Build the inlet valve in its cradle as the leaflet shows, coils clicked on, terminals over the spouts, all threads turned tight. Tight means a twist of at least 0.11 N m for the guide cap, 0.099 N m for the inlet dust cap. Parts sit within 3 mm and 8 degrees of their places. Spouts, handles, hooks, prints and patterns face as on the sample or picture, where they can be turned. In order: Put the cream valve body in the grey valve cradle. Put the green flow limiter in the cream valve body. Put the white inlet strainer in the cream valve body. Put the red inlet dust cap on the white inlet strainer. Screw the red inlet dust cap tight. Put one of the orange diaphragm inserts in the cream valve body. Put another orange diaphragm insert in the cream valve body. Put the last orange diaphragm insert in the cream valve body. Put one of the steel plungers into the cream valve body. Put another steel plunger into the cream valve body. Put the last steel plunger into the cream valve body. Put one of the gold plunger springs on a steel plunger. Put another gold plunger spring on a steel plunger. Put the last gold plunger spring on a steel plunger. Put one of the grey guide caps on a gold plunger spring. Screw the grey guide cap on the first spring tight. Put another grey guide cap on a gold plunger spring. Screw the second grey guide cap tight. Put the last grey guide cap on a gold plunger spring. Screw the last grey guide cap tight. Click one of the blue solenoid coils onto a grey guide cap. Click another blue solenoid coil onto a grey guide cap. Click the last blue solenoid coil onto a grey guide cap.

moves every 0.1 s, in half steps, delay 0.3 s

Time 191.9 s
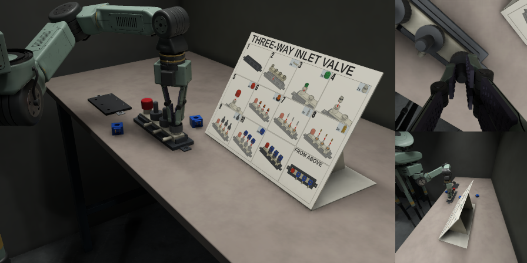C526 R484616511500600500587500451011e411568562

R502502501500622500500e500500500
R502502501500620500500
R503502499500622500500e498494499
R501502498500622500500e500500500
R501502498500620500500e498496499
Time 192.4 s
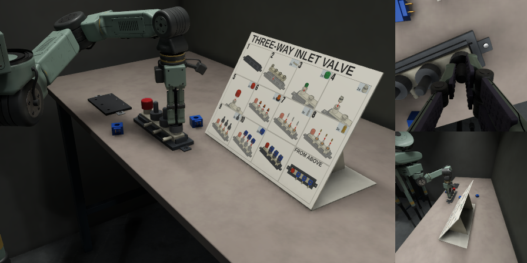C526 R484616511500600500497500400011e411570562

R501502498500618500500e500500500
R501502498499620502500e501506503
R501502498500622500500e500500500
R501502498500620500500
R498502499500620500500e501498498
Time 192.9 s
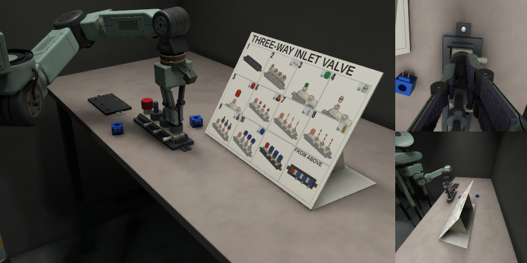C526 R485616511500600500409500459011e412570562

R500502500499618502500e500498500
R498502499500618500500e498496499
R498502499500620500500e500500500
R498502499500620500500e500500500
R500502500502620501500e500500500
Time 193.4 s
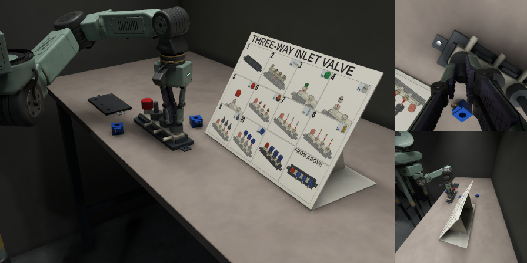C526 R485617511500600500422500562011e411570562

R499502502502618501500
R499502502500612500510
R499502502500572500508
R500502500502526501500
hold
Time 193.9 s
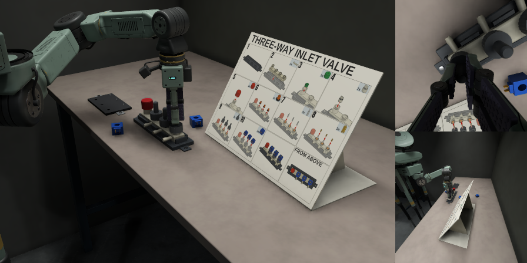C526 R484617511500600500521500598011e412574563

R500502500500500500500
hold
hold
hold
R499498502500492500500
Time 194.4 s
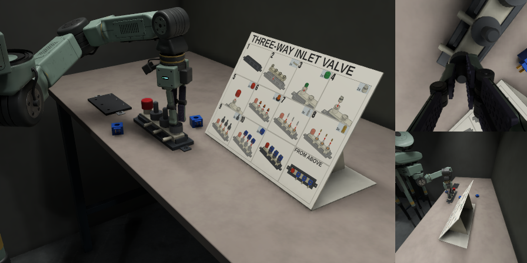C526 R484617511500600500541500591018e413575563

R500498500500452500500
R502498501500410500500e490460494
R502498501500390500500
R500498500500390500500
R500500500500386500500
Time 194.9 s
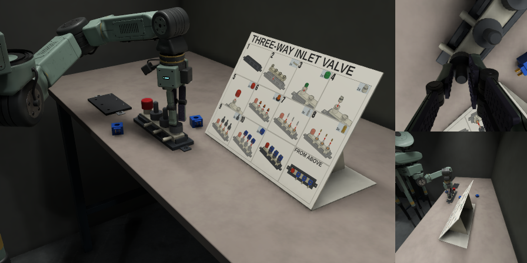C526 R484617511500600500518500598020e412571562

R502500501500386500500
R502500501500384500500
R500500500500386500500e493482495
R500500500500388500500e494492500
R499500502500390500500e499504502
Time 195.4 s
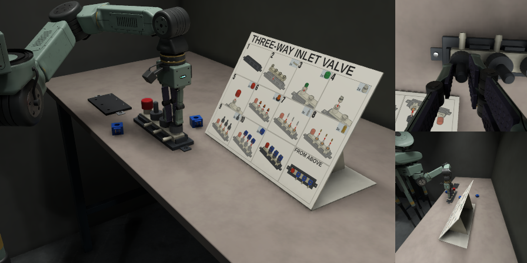C526 R485616511500600500425500566020e409560559

R499500502500386500500e498498499
R500500500501386498500e499506502
R500500500501386498500e498498499
R500500500500386500500e501506503
R499500502500388500500e498496499
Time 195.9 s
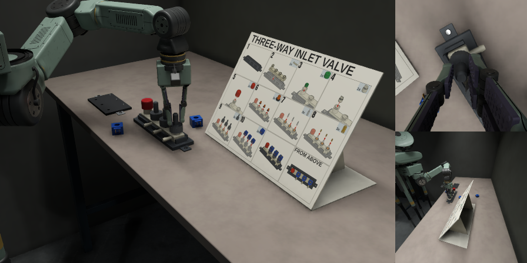C526 R485617511500600500405500469020e408559559

R500500500500388500500e498496499
R498500499500386500500e496494499
R500500500500386500500e499502502
R499500502500388500500e498498499
R500500500500388500500e499504502
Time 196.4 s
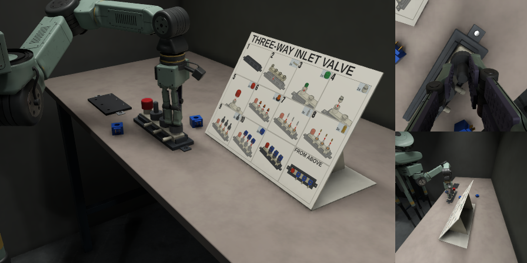C526 R484616511500600500480500402020e408559559

R498500499500388500500e498500499
R498500499500396500480e498496499
R500500500500434500500
R500500500500474500500
hold
